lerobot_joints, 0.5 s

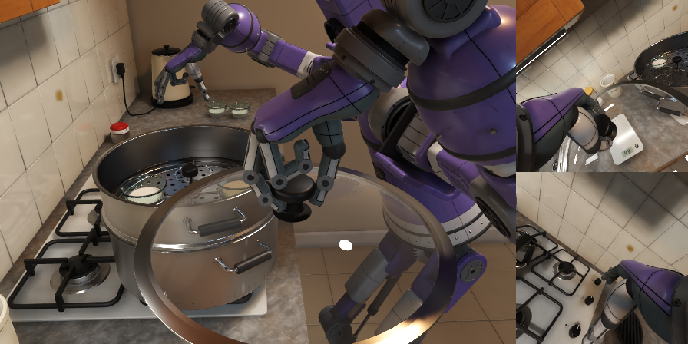R joints 126 72 -68 122 -103 97 -122, 458 -293 256, 1 1 -100, 97 -23 0, 96, tips 15 -13 123, 24 106 124, 7 106 125, -10 41 66. L joints 147 75 -67 78 94 -107 -7, 422 463 388, 0 0 -100, -97 26 0, 25, tips 15 -25 124, 24 -67 125, 6 -62 126, -10 -43 56. Torso joints 434. Base. Camera 554 840 621, -22 -86 -46, -97 26 -3
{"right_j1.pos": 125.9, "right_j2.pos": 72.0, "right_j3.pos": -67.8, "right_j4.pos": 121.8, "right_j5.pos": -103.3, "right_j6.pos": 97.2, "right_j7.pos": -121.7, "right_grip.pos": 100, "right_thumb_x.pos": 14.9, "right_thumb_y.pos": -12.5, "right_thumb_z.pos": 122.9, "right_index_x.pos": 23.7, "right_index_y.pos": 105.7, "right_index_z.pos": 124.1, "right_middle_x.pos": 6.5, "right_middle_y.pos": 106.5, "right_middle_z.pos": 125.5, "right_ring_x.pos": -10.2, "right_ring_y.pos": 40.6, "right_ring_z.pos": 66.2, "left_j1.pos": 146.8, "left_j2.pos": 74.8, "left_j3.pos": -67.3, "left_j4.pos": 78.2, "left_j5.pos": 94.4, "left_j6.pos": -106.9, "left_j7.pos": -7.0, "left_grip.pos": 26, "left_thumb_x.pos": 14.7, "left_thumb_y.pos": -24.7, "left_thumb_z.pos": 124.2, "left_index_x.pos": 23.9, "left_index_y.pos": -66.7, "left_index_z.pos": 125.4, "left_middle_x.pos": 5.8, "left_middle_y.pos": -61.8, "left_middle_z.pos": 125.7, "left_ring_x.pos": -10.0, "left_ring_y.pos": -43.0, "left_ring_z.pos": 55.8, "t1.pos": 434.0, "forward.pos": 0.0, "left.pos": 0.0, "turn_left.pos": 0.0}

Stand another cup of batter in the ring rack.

{"right_j1.pos": 119.7, "right_j2.pos": 91.0, "right_j3.pos": -67.8, "right_j4.pos": 122.6, "right_j5.pos": -106.8, "right_j6.pos": 91.5, "right_j7.pos": -125.4, "right_grip.pos": 100, "right_thumb_x.pos": 14.9, "right_thumb_y.pos": -12.6, "right_thumb_z.pos": 123.1, "right_index_x.pos": 23.6, "right_index_y.pos": 106.3, "right_index_z.pos": 124.2, "right_middle_x.pos": 6.5, "right_middle_y.pos": 106.7, "right_middle_z.pos": 125.5, "right_ring_x.pos": -10.3, "right_ring_y.pos": 40.6, "right_ring_z.pos": 66.3, "left_j1.pos": 147.2, "left_j2.pos": 74.5, "left_j3.pos": -67.2, "left_j4.pos": 78.0, "left_j5.pos": 94.2, "left_j6.pos": -107.3, "left_j7.pos": -6.9, "left_grip.pos": 10, "left_thumb_x.pos": 15.4, "left_thumb_y.pos": -37.6, "left_thumb_z.pos": 121.2, "left_index_x.pos": 22.5, "left_index_y.pos": -58.1, "left_index_z.pos": 123.4, "left_middle_x.pos": 5.7, "left_middle_y.pos": -56.7, "left_middle_z.pos": 123.7, "left_ring_x.pos": -10.0, "left_ring_y.pos": -43.1, "left_ring_z.pos": 55.8, "t1.pos": 434.2, "forward.pos": -0.1, "left.pos": -0.2, "turn_left.pos": 0.0}
